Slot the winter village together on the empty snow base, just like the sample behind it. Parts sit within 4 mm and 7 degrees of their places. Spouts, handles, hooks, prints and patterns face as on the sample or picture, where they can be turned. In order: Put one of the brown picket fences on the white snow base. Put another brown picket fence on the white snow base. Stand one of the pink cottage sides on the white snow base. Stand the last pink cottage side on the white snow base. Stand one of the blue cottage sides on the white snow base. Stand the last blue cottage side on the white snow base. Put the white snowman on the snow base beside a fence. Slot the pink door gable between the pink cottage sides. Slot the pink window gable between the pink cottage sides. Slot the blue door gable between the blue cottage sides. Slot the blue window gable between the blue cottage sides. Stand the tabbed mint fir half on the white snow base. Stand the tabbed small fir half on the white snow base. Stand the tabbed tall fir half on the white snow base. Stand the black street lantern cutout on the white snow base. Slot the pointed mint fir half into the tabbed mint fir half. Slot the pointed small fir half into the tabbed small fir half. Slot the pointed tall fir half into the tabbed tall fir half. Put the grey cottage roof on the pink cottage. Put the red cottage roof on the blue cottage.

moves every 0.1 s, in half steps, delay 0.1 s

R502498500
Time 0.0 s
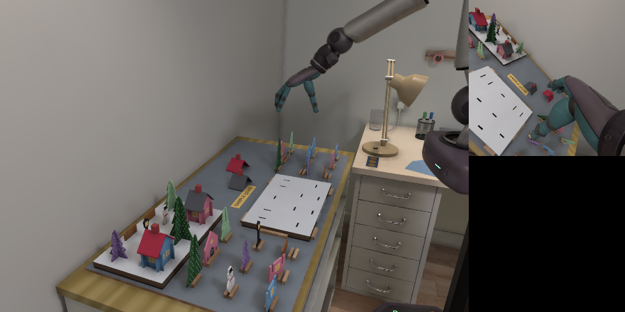C523 R548587540500600500401500516096t515488623i521606624m504606625r487607622l472604602e642487506

B500505494
B501516480
B503532461
B505545446
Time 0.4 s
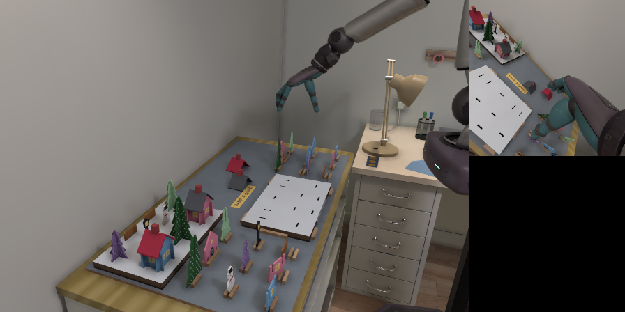C523 R549587542500600500402500519096t515488623i521606624m504606625r487607622l472604602e642487504

B506552438
B506551439
R502500502 B505544447
B503531462
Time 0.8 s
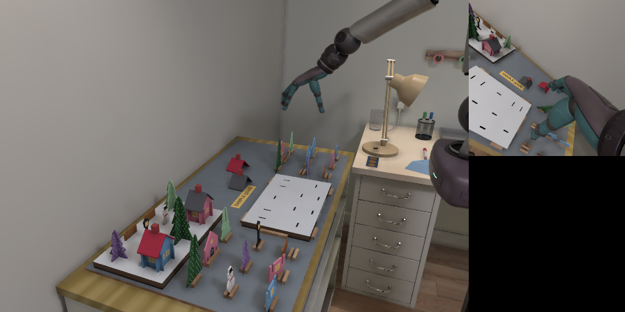C523 R553586541500600500407500536096t515488623i521606624m504606625r487607622l472604602e639487490

B501514481
hold
hold
hold
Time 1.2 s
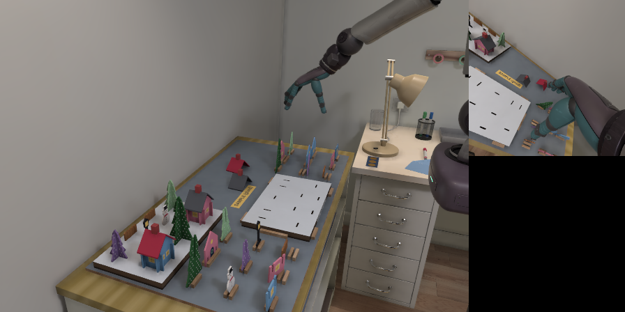C523 R555587542500600500409500541096t515488623i521606624m504606625r487607622l472604602e637487485

hold
hold
hold
hold
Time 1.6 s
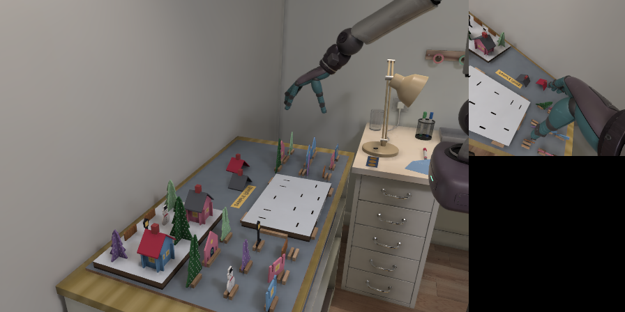C523 R555587542500600500409500541096t515488623i521606624m504606625r487607622l472604602e637487485

hold
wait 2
Re502508494
Re504514490
Re506520488
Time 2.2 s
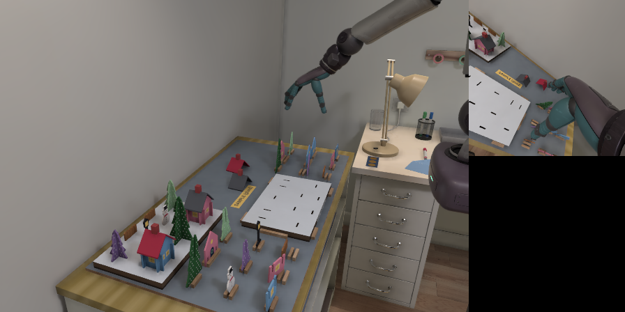C523 R555587542500600500409500541096t515488623i521606624m504606625r487607622l472604602e637487485

R502496498e508524486
Re510528484
Re511532482
Re511536482
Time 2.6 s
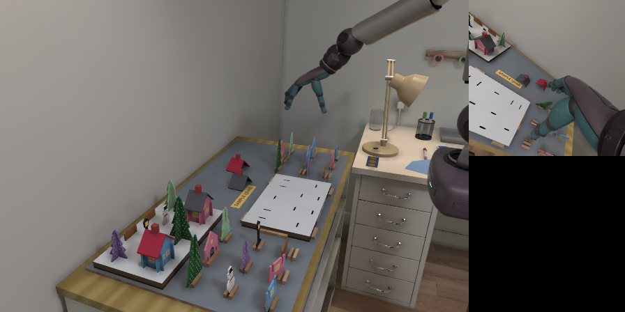C523 R555587542500600500409500541096t515488623i521606624m504606625r487607622l472604602e638491483

R502496500e513540480
Re513546480
Re513550480
Re513552480
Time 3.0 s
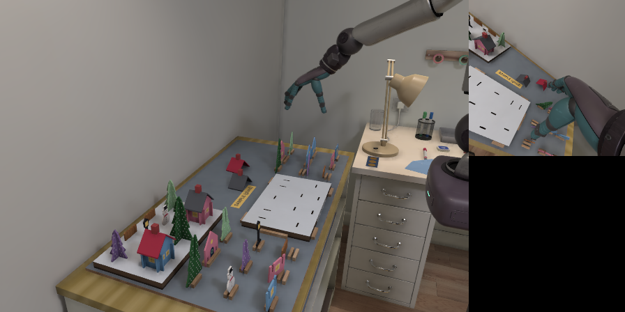C523 R555587542500600500409500541096t515488623i521606624m504606625r487607622l472604602e640496480

Re513554482
Re513554482
Re510556484
Re510556484
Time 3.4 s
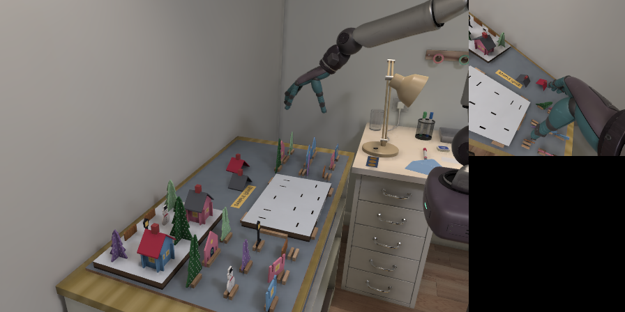C523 R555586542500600500409500541096t515488623i521606624m504606625r487607622l472604602e642505477

Re508556486
Re508556488
Re508556490
Re506556490
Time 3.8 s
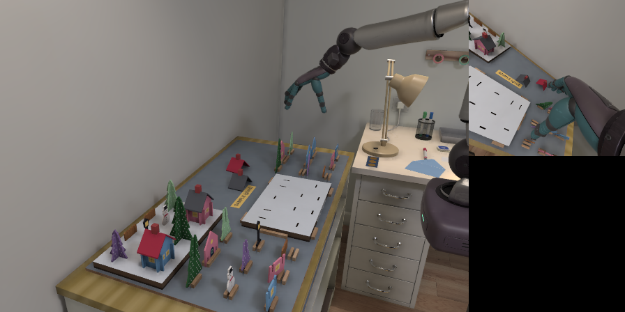C523 R555586542500600500409500541096t515488623i521606624m504606625r487607622l472604602e643513475

Re506556492
Re504556492
Re504556494
Re504556496
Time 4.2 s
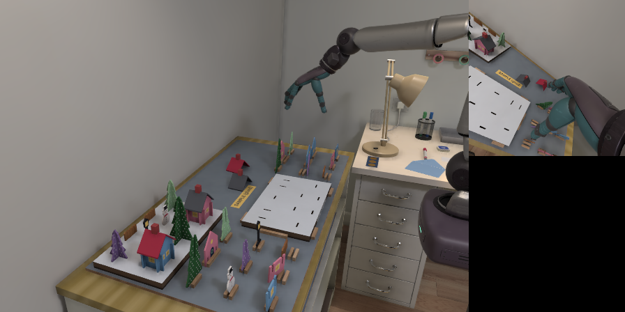C523 R555586542500600500409500541096t515488623i521606624m504606625r487607622l472604602e644522473

R502500500e504556496
Re502556498
Re500556498
R502500500e500548500
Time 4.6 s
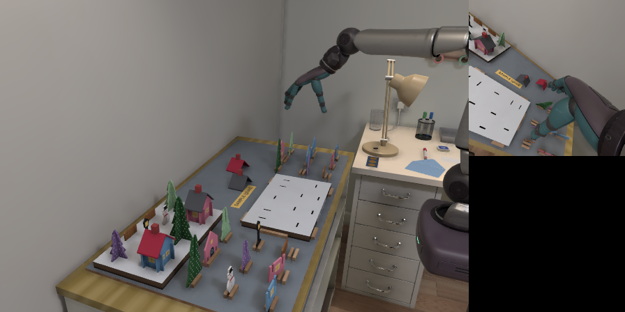C523 R555586542500600500409500541096t515488623i521606624m504606625r487607622l472604602e645531473

Re500540500
Re500532500
hold
Re500520500
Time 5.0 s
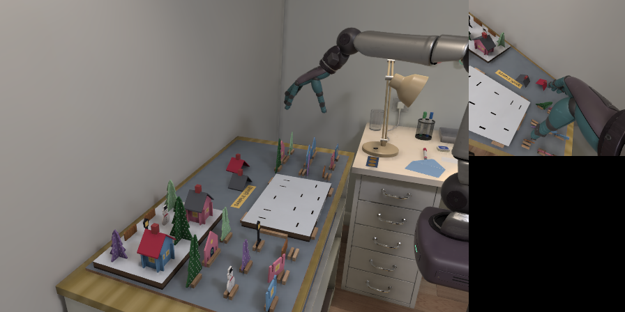C523 R555586542500600500409500541096t515488623i521606624m504606625r487607622l472604602e645537472

R502502500
hold
hold
hold
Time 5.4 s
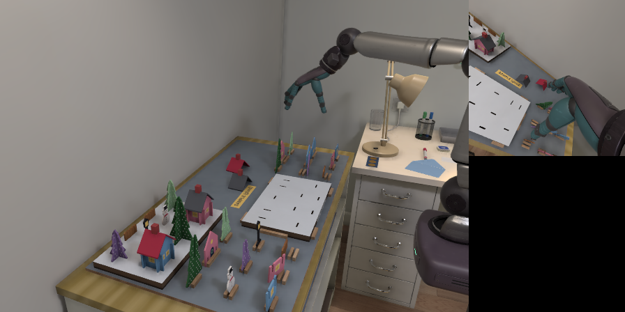C523 R555587542500600500409500541096t515488623i521606624m504606625r487607622l472604602e645540473

hold
Rr500499500
Ri501500500m501500500r500482501l500495503
Ri502500500r501452490l503467506
Ri502500500m502500500r502438461l507440489
Rr502456449l507443460
Rr501482461l502470455
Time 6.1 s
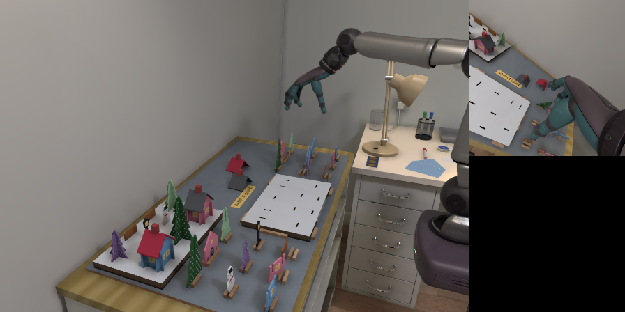C523 R555587542500600500409500541096t515488623i523605624m505606625r488558610l476569608e645540473

Rr501498481l500495471
Rl501501489
R502498498t500504501i501494501m500495500r500500495l501500495
R498498486t500512501i501485501m500488500l501500497
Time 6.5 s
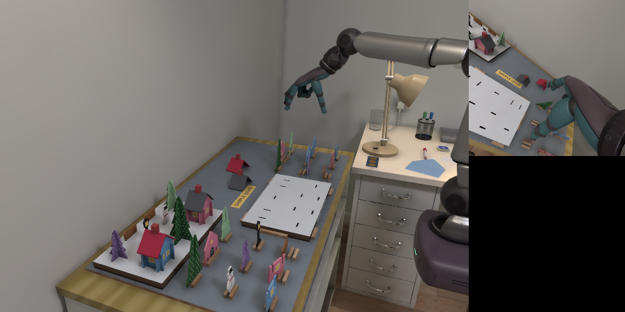C523 R555587542500600500409500541096t515488623i523606624m506606625r490540569l478539563e645540473

R493498468i500486501m500488500
R486500442t500513500i500489500m500488500
R479500417t500512500i500489500m500488500
R471500391500498500500t500513500i500489500m500488500
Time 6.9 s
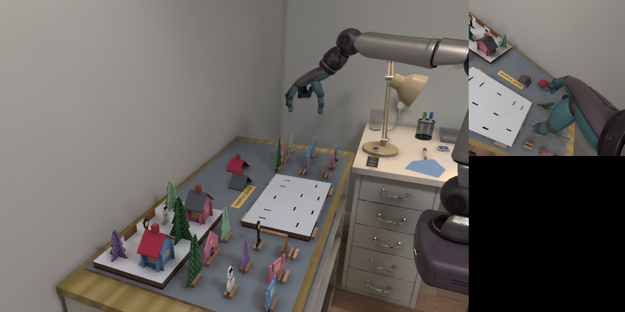C523 R554587538500600500409500541076t515501624i524590626m506593625r490540566l479539560e646540471

R466498371t500513500i500489500m500488500
R462498357t500512500i500488500m500488500
R459498351t500510500i500495500m500488500
R459498351t500508500i500494500m500495500
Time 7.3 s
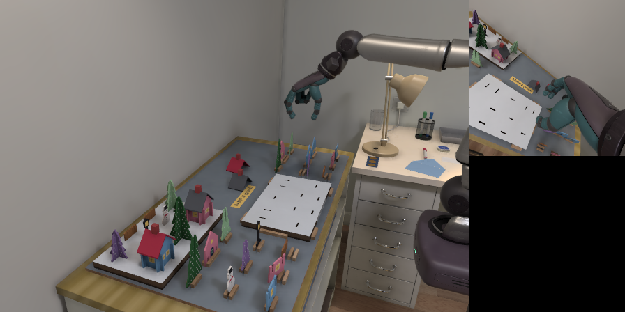C523 R549587520500600500408500540046t515516624i524576626m506578625r490540566l479539560e650540466

R459500351t500502500m500496500
R459502349t500502500
R459508349t500502499i500497499m500496499
R459520351500498502500t500502500i500499500m500499500
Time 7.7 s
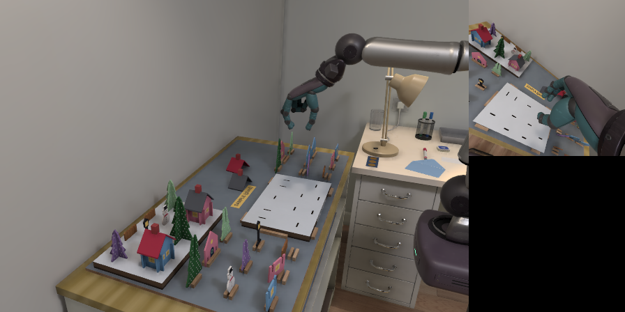C523 R542587497501600500408500540033t515522624i524570626m506571625r490540566l479539560e653540464

R461532355t500501500
R462552361i500501500
R464568369
R468590381498498500500
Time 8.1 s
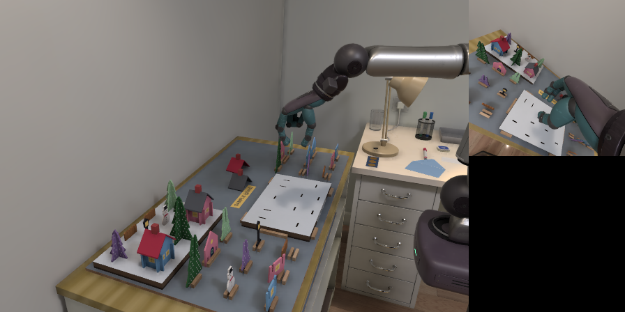C523 R535591474500600501408500539030t515524624i524569626m506569625r490540566l479539560e650540466

R471606395
R479622411
R482632427
R488642446
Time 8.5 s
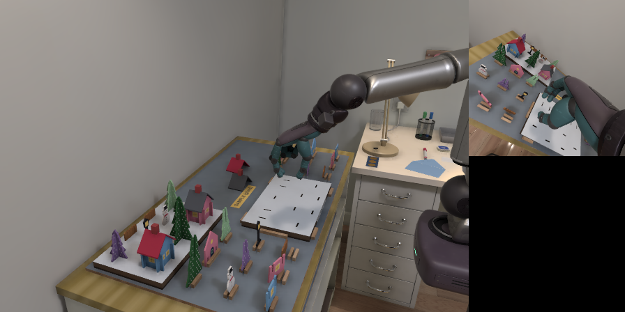C523 R530606457500600500408500539030t515524624i524570625m506569625r490540566l479539560e642540470

R491646460
R495638472500498502500e428518514
R499624482
R502602490
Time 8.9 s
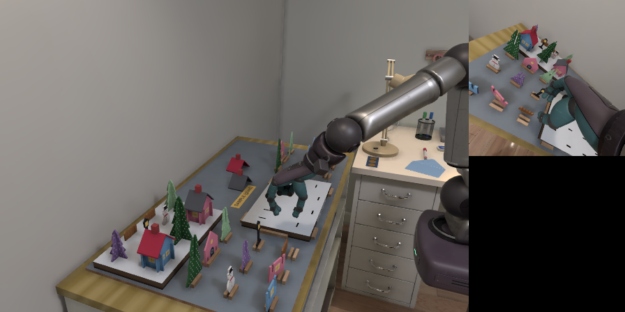C523 R528628449500600500408500539030t515524624i524570625m506569625r490540566l479539560e630542472

R502578494
R502550498
hold
hold
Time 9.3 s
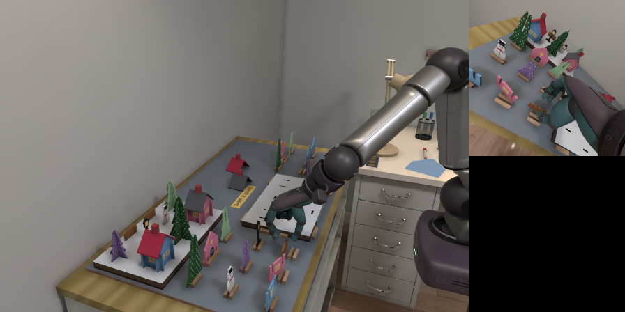C523 R528643448500600500407500538030t515524624i524570625m506569625r490540566l479539560e623544473

hold
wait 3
R504498502
R506496502
hold
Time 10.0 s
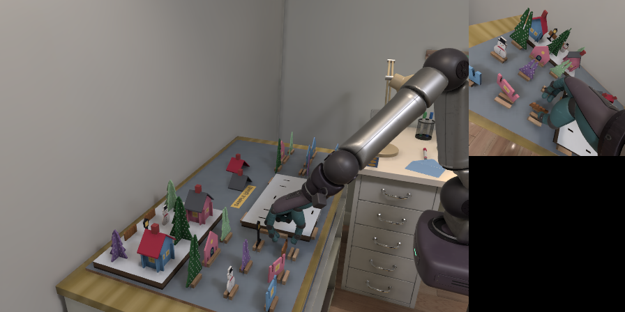C523 R528644448500600500407500538030t515524624i524570625m506569625r490540566l479539560e622544473

hold
hold
R502498502
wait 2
R502516502t500504500i500496500m500495500
R500534504
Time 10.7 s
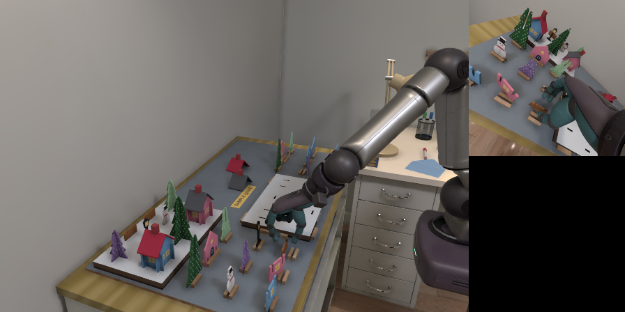C523 R528644448500600500407500538030t515524624i524570625m506569625r490540566l479539560e622544473

R500542504t500504500i500496500m500495500
R500536502t500504500i500496500m500495500
R502522502t500504500i500496500m500495500
Ri500495500m500495500
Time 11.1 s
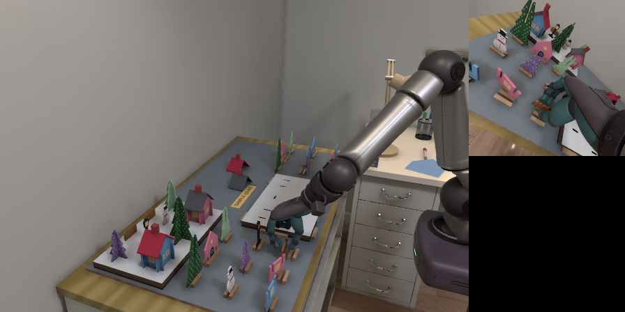C523 R528649448500600500407500538019t515530624i524564625m506562626r490540566l479539560e619545472

Rt500504500i500495500m500495500
Rt500504500i500495500m500495500
Rt500504500i500495500m500495500
Rt499504500i500495500m500494500
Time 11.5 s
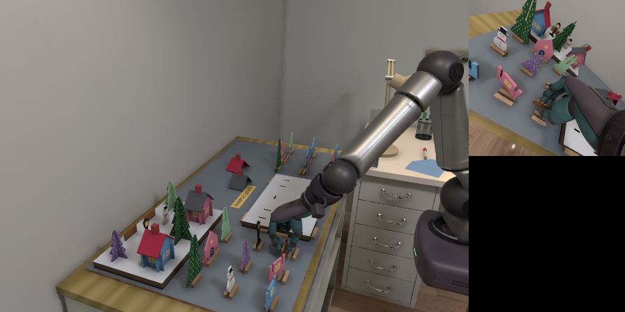C523 R528650448500600500407500538008t516534624i524558625m506556626r490540566l479539560e618546472

Rt499504500i500495500m500495500
Rt500504500i500495500
Rt500503499i499499499m500498499
R502496500t501510496i498497498m500496497r500501498l500500498
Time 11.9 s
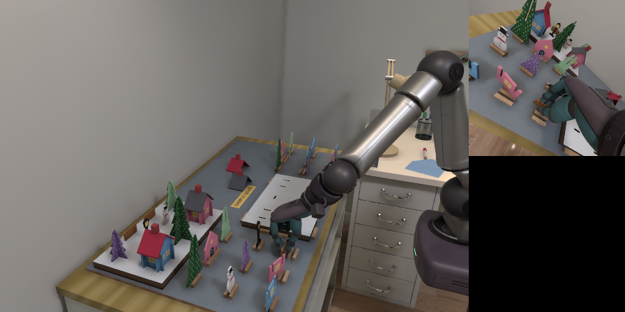C523 R528650448500600500407500538002t515536625i524553626m506552626r490540566l479539560e618546472

R504486500t502516494i498494497m500493495r500500497l501500497
R506470502t502516494i499493497m499492495
R512452512i499492497r500500497l501501497
R519442527r500500497
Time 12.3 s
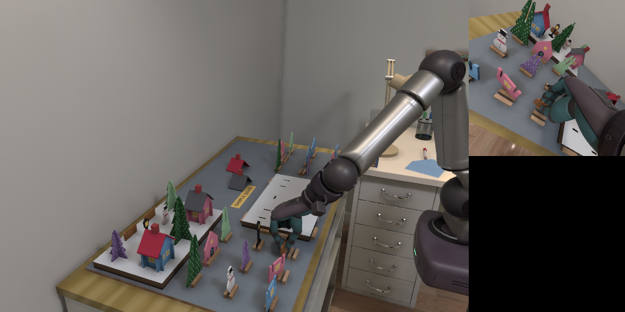C523 R528648448500600500407500538000t515538624i524554625m506552625r490540563l479539557e619545472

R534444553500502502500l500500498
R552454580502502502500r500500497l500500498
R565468600502502504500
R571478610r500501497l500501498
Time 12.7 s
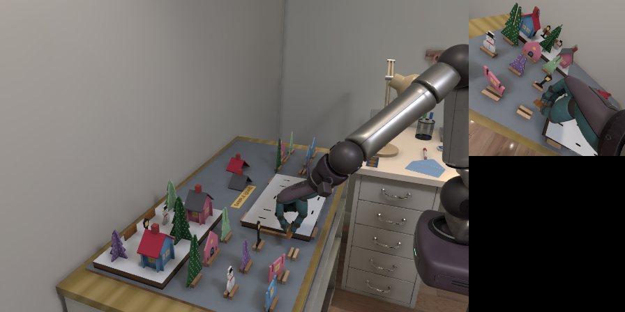C523 R533640457499600500408499538000t515538624i524553625m505552625r490540560l479540554e630542472

R572488616502502504500
R574496618
R574502616502502502500m500492496r500501498l500501498
R572504614502502502500
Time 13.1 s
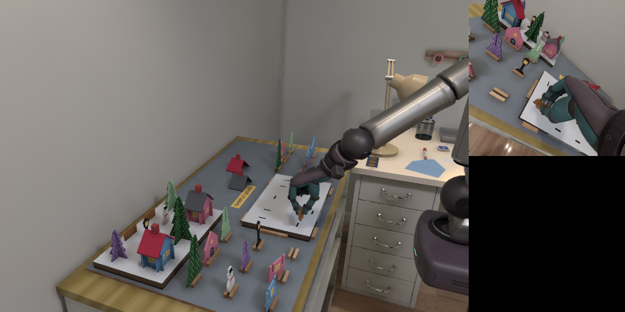C523 R544639474497600501408497539000t515538624i524553625m505552625r490541558l478541552e645540469

R565508604502502504500
R555512590502502504500r500502499
R542520565502502504500
R529526543
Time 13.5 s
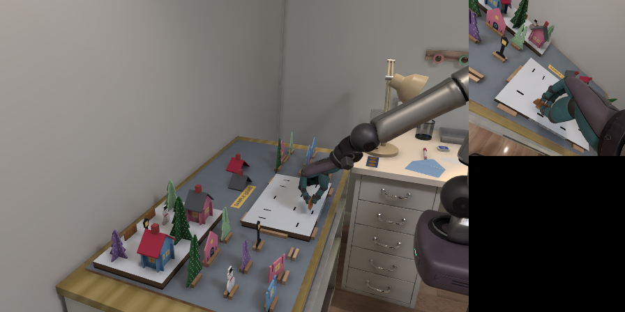C523 R553640490495600502409495540000t515538624i524553625m506552625r490542556l478542551e653540464

R515522522
hold
hold
hold
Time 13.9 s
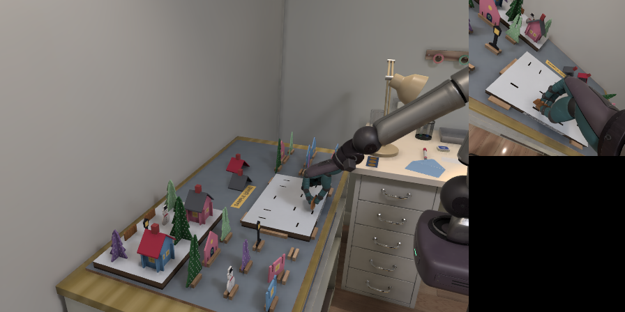C523 R556643494495600502409494541000t515538624i524553625m506552625r490543556l478542551e653540464

hold
R500506500500490500500
R500510500502482500500
R500514500
R500514502502490502500
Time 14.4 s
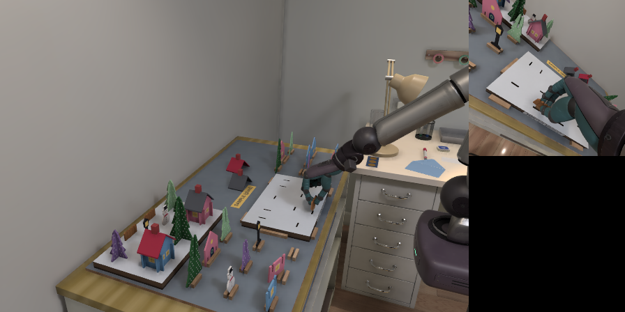C523 R556644494495600502407494537000t515538624i524553625m506552625r490543556l478542551e652540465

R500514502
R500516502
hold
hold
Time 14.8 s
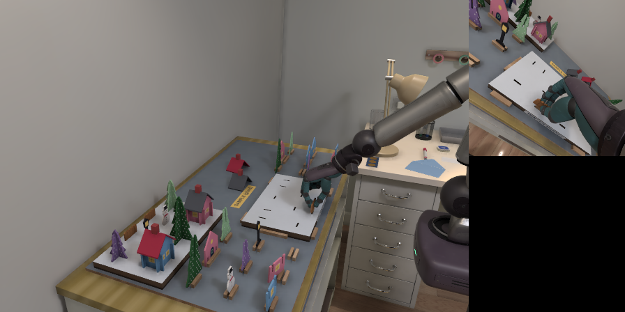C523 R555646494494600503406493533000t515538624i524553625m506552625r490543556l478542551e650540466

R502504500
hold
hold
hold
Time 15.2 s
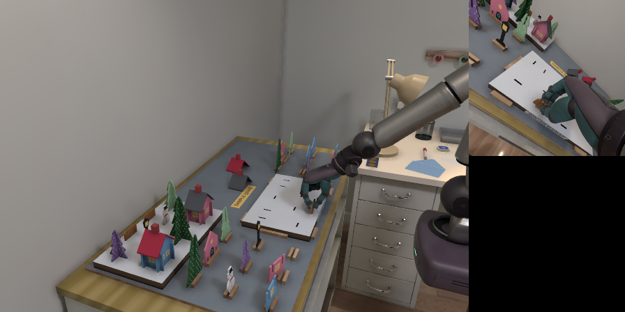C523 R555647494494600503406493533000t515538624i524553625m506552625r490543556l478542551e649540467

R504508502
R504516502
R504524502
R502526500
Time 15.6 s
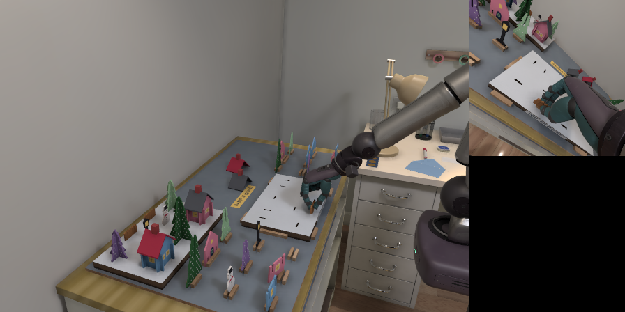C523 R555648494494600503406493533000t515538624i524553625m506552625r490543556l478542551e649540467

R502522500
hold
hold
hold
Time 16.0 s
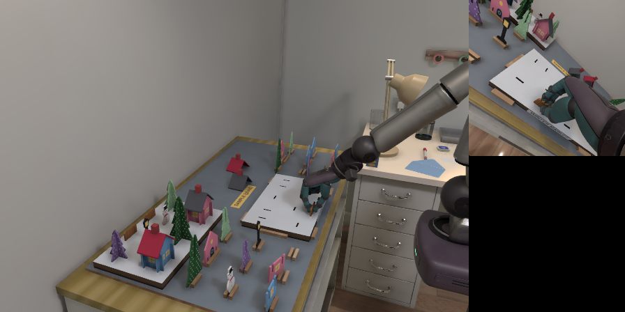C523 R555650494493600503406493533000t515538624i524553625m506551625r490543556l478542551e647540468

hold
hold
R504504502t501512496i498495498m500495498
R504502502t500504499i499498499m500498499
Rt500499500i500501500m500501500
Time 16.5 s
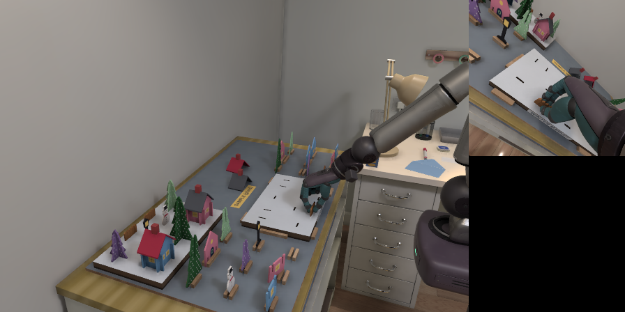C523 R555650494493600503406493533000t515538624i524553625m506551625r490543556l478542551e647540468

R504498502t500497500i501503500m500503500
R504484502t500495500i501505500m500505500
R504464504t500484500i501514500m500518500r500498504l500499504
R506440514t500488500i500514500m500516500l500499503
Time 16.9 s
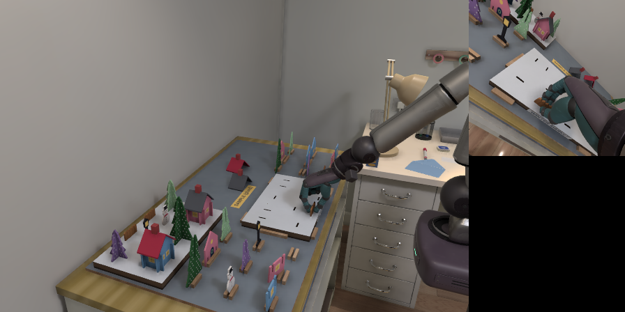C523 R555650494494600503406493533005t515535624i524556625m506555625r490543556l478542551e647540468

R511426528498500498500i499510500m500511500r500498507l501498506
R522430561496500492500t500499500l501500503
R533444595492500486500l500500503
R542466623489498478500r500500502l500500502
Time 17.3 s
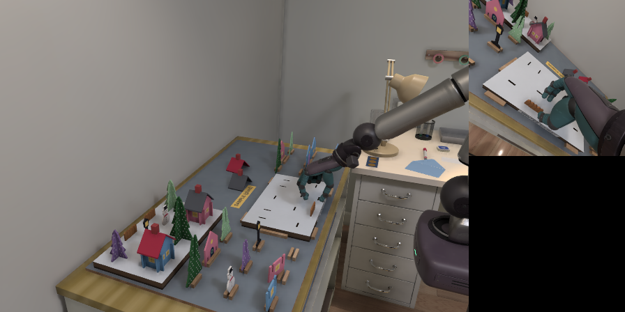C523 R557641498495600503406494534031t515524624i524570625m506570625r490541562l478540556e654540464

R548482640487498474500r500500502
R549492646487498472500r500500502
R551498648491500476500r500500502l501500501
R555502648494500488500e450504558
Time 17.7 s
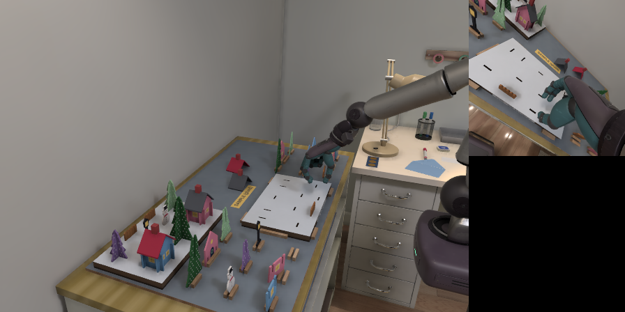C523 R564637517508600496406509533031t515524624i524570625m506570625r490540565l478540558e649540467

R557506646500502500500
R560510644506502514500l500499501
R560512640511502522500
R556516628511500522500
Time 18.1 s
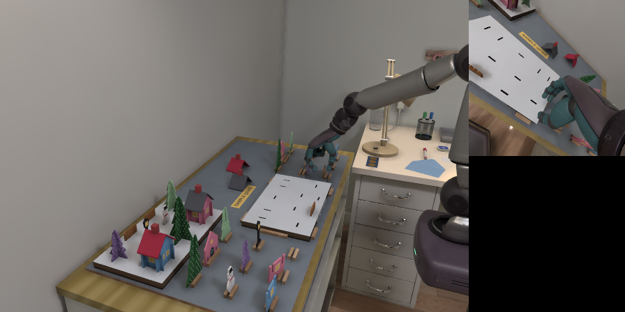C523 R572637539511599494407513533031t515524624i524570625m506570625r490540566l479539559e641541476

R548522614511500518500
R537528587
R526530561504502506500
R515522534
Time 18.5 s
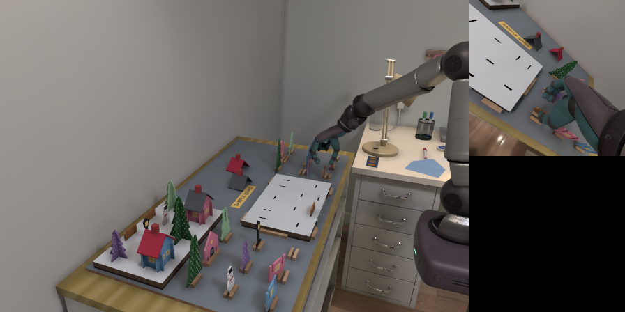C523 R579640558501600499406501534031t515524624i524570625m506570625r490540566l479539560e639542485

R507512516
hold
hold
hold
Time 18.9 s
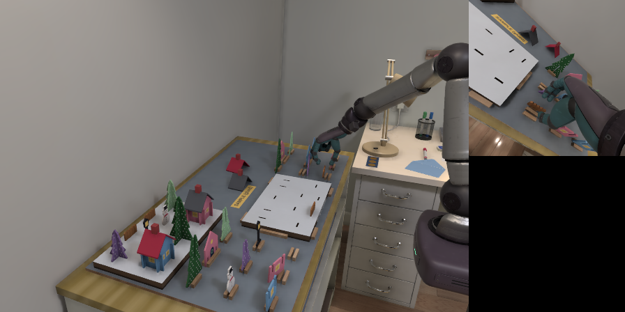C523 R581643563500600500406500535031t515524624i524570625m506570625r490540566l479539560e638543489

R502500498
hold
R502500496
hold
hold
R500500498
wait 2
R500518498t500504500i500496500m500495500
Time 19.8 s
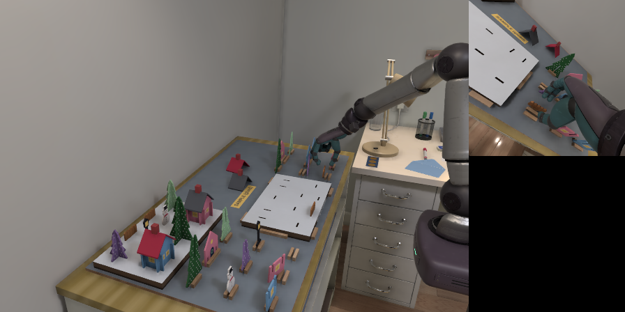C523 R581644562500600500406500535031t515524624i524570625m506570625r490540566l479539560e638543489

R498534496
R498542496500500498500
R498536498t500503500i500496500m500495500
R500522498t500503500
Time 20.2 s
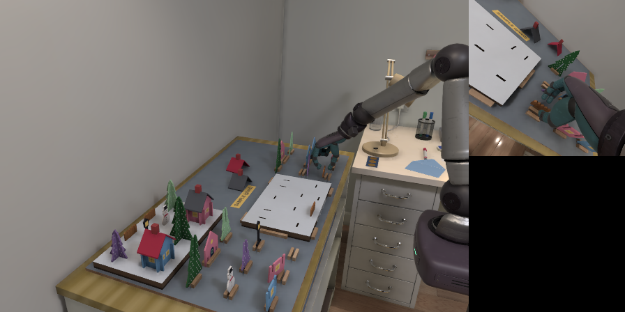C523 R580648562500600500406500535023t515528624i524566625m506565625r490540566l479539560e638544491

Ri500496500m500495500
Rt499503500i500496500m500495500
Rt499503500i500496500m500495500
Rt500503500i500496500m500495500
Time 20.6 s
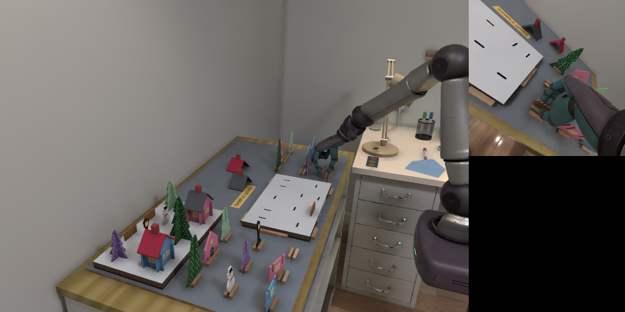C523 R580650562501600500406501535014t515531624i524561625m506559625r490540566l479539560e637545493

Rt500504500i500496500m500495500
Rt500504500i500496500m500495500
Rt500504500i500496500m500495500
Rt500504500i500496500
